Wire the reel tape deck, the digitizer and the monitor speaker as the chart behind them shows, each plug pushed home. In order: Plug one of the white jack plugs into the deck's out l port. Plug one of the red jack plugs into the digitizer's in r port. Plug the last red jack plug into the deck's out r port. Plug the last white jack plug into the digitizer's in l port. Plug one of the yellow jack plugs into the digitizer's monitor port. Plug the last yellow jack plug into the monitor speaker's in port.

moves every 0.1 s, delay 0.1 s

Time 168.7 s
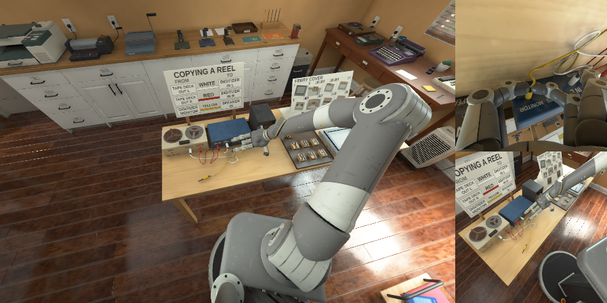C556 R530696396453583530413462467001t500485657i530597675m500510659r470598675e589564317

R499498501t500496499i500517490m500504499r500517490
R499497500t500490501i500521486m500513501r500521486
R501496499t500489501i500516489m500514501r500519486
R505491496t500490501i500512490m500513501
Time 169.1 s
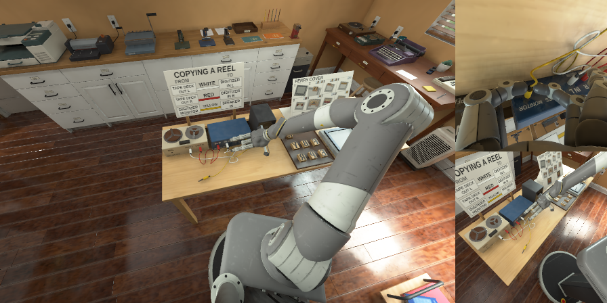C556 R530695395453583530414463466014t500480657i530615665m500517659r470615664e590563316

R507485491500499499500t500495501i500508494m500505501r500506495
R504477482501497499500t500499500m500501500
R496472474501493498500
R481475468502485496500m500499500r500501499e484473481
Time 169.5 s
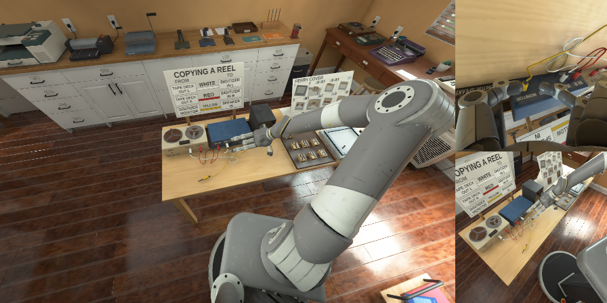C556 R531687389453583529414464463028t500473658i530625656m500525660r470624658e590557310

R467483466503478494500e479478488
R460490468504475494500e480486496
R460494470504473495500e486493502
R461497472504472496500e493500506
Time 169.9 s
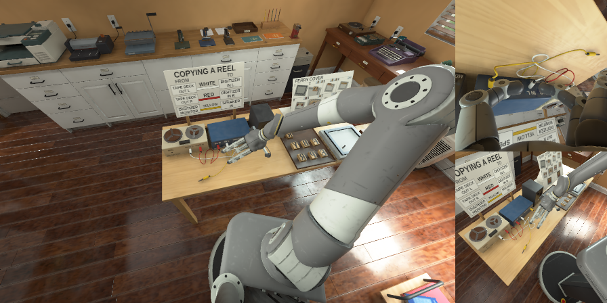C556 R517680375452586518429474435027t500474658i530625657m500524660r470625657e583547304

R462499476504473497500e498506509
R462500476504473498500e501510512
R463499476504473499500e502512514
R463500476504473501500e503515517
